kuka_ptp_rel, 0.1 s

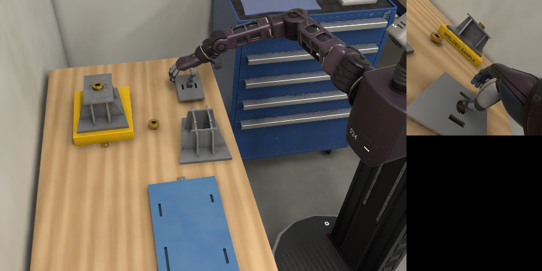R joints 111 95 -125 83 90 -26 -1, 453 -563 43, 23 -4 -97, 96 -18 23, 37, tips 13 15 104, 17 64 105, 3 64 105, -10 65 103, -23 66 92. Torso joints 610. Base. Camera 841 632 1041, -26 -65 -71, -93 36 2

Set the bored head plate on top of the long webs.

PTP_REL {A1 -0.59, A2 -0.27, A3 -0.60, A4 -0.25, A5 0.56, A6 1.16, A7 -0.23}
GRIP(34.6)
SET_thumb({thumb_x 0.2, thumb_y 3.3, thumb_z 0.1})
SET_index({index_x 0.0, index_y -2.0, index_z 0.0})
SET_middle({middle_x 0.0, middle_y -2.7, middle_z 0.2})
SET_ring({ring_x 0.0, ring_y -2.9, ring_z 0.0})
SET_little({little_x 0.0, little_y -2.4, little_z 0.0})
